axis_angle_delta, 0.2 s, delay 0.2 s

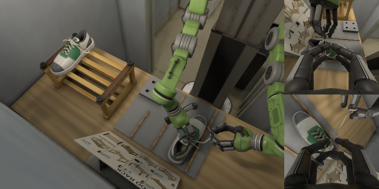R 549 26 169, 1 53 -85, 63 65 42, 12, tips 18 -13 147, 18 16 146, -18 6 145, -18 -5 142. L 510 124 199, 7 -81 -59, -100 -8 0, 0, tips 18 5 144, 18 -10 144, -18 -19 146, -18 19 147. Base. Camera 880 50 1024, -39 -30 -87, -55 84 -4

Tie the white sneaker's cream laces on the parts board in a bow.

right position: 0.0 0.0 0.0; gripper: 1.3; thumb: 0.0 -0.1 0.1; index: 0.0 0.0 0.0; middle: 0.0 -0.9 -0.5; ring: 0.0 0.6 -0.2
left position: 1.5 0.9 1.6; rotation: -0.70 -0.04 -0.71 7.9; thumb: 0.0 -0.9 -0.5; index: 0.0 1.4 -0.7; middle: 0.0 0.0 0.0; ring: 0.0 0.0 0.0
base: 0.0 0.0 0.0
